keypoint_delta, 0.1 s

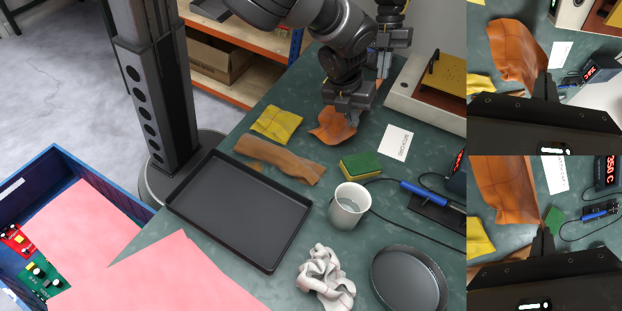R 299 594 569, 38 93 -1, 78 -32 -53, 2. L 418 584 741, 7 90 -44, 78 -32 -54, 2. Base. Camera 741, 0 79 61, 100 0 0

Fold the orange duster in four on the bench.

R501490498508497496500500501 L503489499500502502508499498
